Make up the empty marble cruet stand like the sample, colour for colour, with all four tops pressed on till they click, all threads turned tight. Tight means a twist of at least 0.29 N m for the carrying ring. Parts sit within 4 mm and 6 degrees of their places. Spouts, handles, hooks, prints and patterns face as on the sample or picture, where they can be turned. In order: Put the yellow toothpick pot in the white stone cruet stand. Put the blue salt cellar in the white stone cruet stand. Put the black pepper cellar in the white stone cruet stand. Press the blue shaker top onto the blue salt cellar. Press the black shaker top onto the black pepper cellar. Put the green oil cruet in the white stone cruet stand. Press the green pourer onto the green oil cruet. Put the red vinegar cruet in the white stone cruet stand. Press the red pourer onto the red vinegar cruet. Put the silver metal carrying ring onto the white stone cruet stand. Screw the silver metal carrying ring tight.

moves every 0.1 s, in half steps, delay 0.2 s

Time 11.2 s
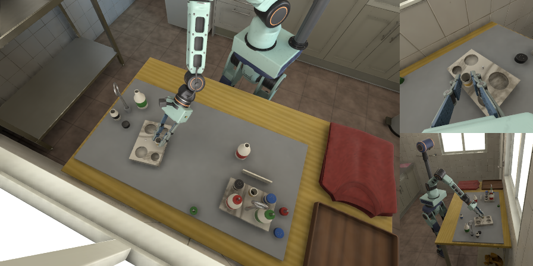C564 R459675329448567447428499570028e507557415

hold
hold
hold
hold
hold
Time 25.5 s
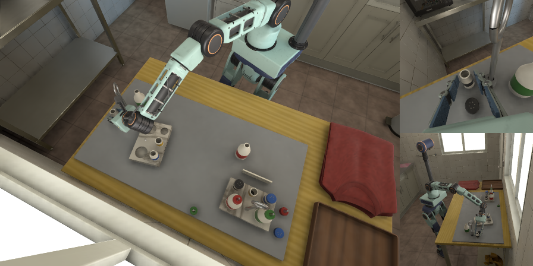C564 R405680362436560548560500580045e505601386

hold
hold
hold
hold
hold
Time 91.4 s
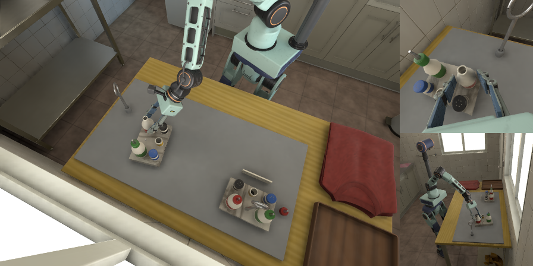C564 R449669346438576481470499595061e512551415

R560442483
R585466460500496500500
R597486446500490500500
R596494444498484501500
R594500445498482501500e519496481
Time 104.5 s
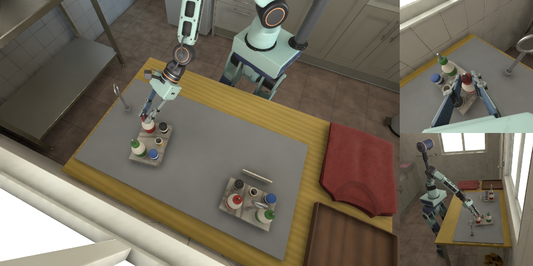C564 R447657347443569456438498578028e512546434

hold
hold
R501500502
hold
hold
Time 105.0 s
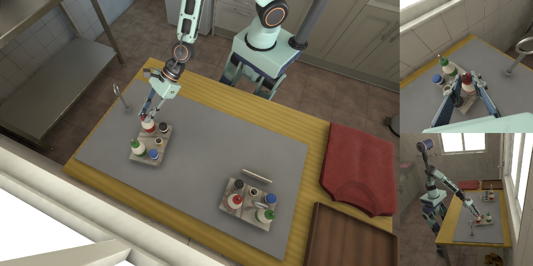C564 R447656347443569456437499578028e513545434

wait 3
R503502500
hold
hold
R501500502502500499500
hold
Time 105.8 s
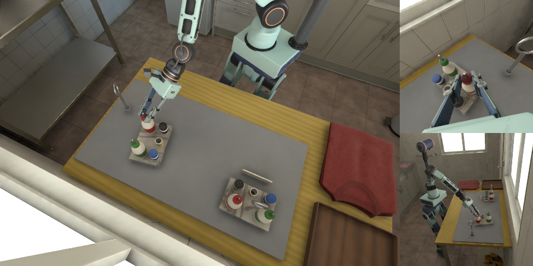C564 R448656347443569456438498578028e513545434

R501502502
R501506502
R501510502
R501508502
R501504502502500499512
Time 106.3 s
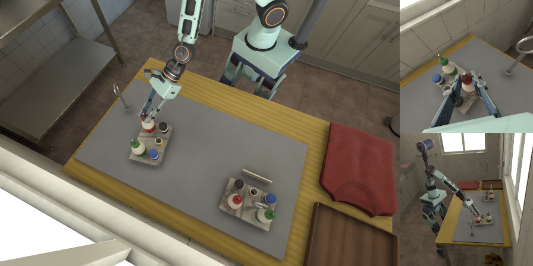C564 R448656347443569456438498578028e512545434

R501502502
hold
hold
hold
hold
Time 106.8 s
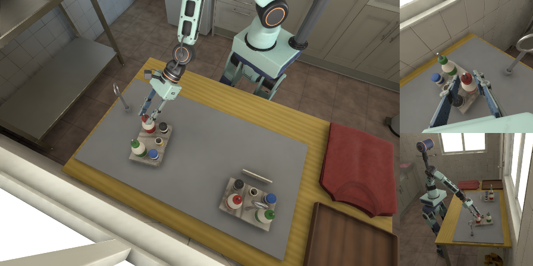C564 R448657347443570456438498578040e512546433

hold
R501494502
R505486504
R510474507
R513462510
R520450517
R528440521
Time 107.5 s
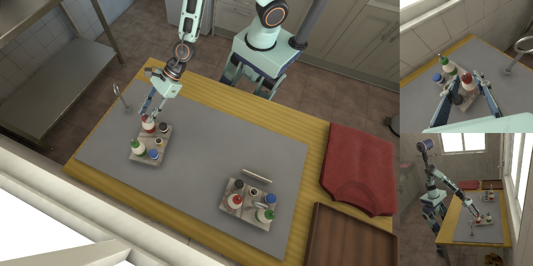C564 R449654348443570456438498578040e515543434

R540434530500506497500
R550434537499510496500
R556446538501512494500
R553460538502512496500
R545472531503510498500
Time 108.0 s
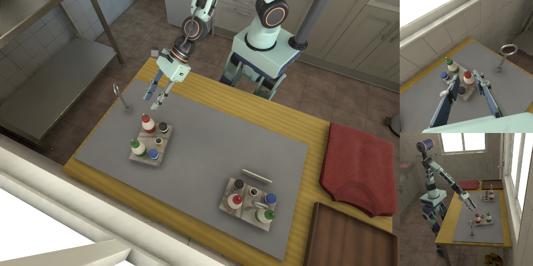C564 R458638355443570458440499580040e537529435

R536482528505508496500
R523490518503506498500
R514496509502504499500
hold
R501500502
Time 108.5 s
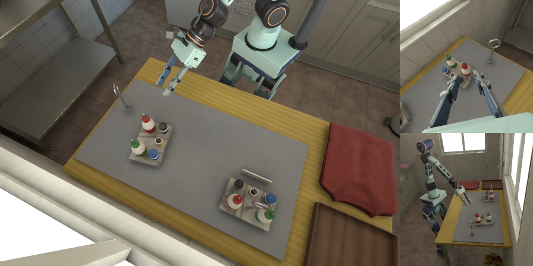C564 R469630363441573464448499585040e556523437

hold
hold
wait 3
R499500498
hold
hold
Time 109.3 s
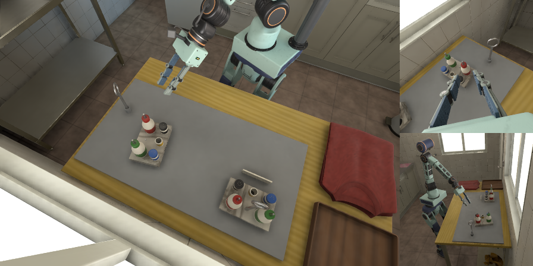C564 R470630363441573465448499586040e557523437

hold
B500499500
B501494500
B504488500
B507482500
B509476500
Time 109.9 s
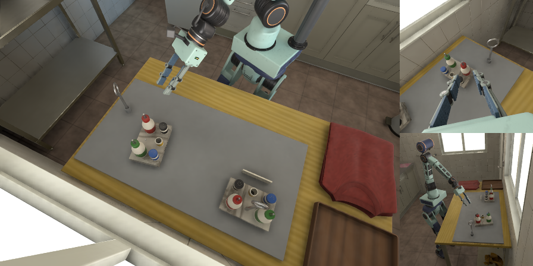C564 R469630364441573465448499586040e556523437

B510472500
B511469500
B512466500
B512465500
B512465500
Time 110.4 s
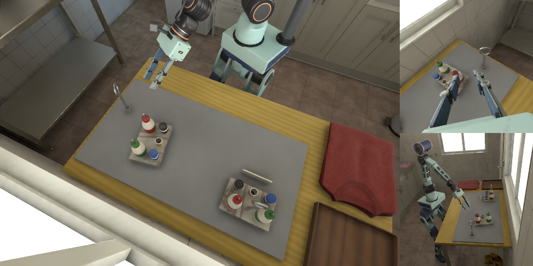C564 R455630370441573465448499586040e543523443

B511466500
B511469500
B510472500
B508477500
B506483500
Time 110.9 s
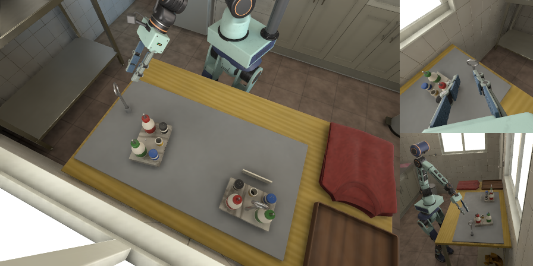C564 R438630379441573465448499586040e526523452

B504489500
B502495500
hold
hold
hold
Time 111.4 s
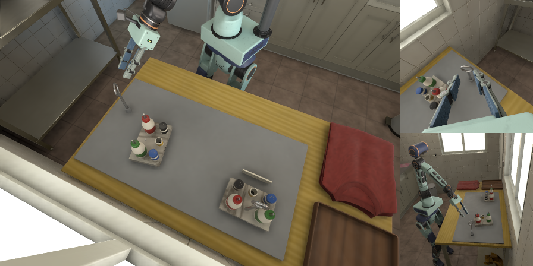C564 R431630382441573465448499586040e518523456

hold
R504504502
R509510506
R514524512
R517538512
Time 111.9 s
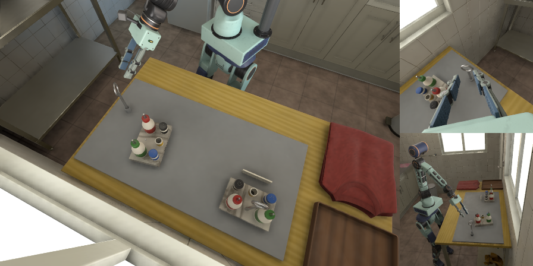C564 R432631382441573465448499586040e518523456

R509558508
R498572501
R490572493500502500500
R486568491
R487554490500500500500
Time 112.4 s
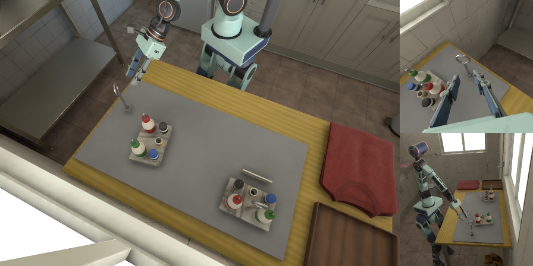C564 R433645384441573465448499586040e509525454

R490538493
R493524498
R496514498
hold
hold
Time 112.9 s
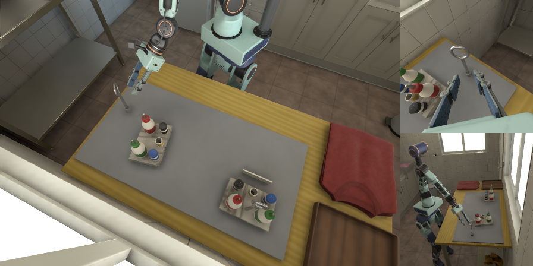C564 R431656382441573465449499586040e492532451

hold
R496504498
R489508496
R483512490
R475518486
R465524479
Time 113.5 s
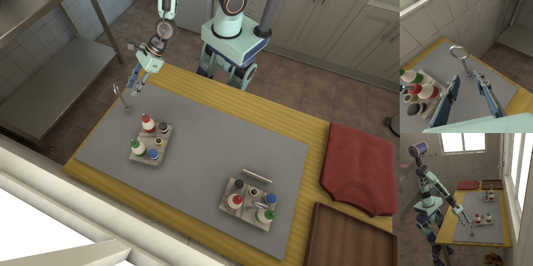C564 R429657381441573466449499586040e490534450

R462526476
R463524477
R471520481
R482514489
R490508493
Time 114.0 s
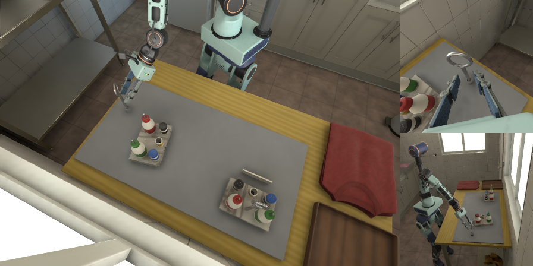C564 R420663376441573466449499586040e481540447

R495502496
hold
hold
R500500500500500500460
hold
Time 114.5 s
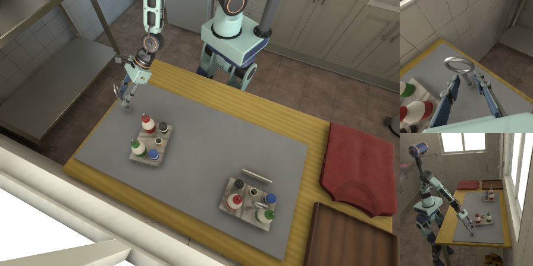C564 R417666374441573466449499586040e478543445

hold
hold
hold
hold
hold
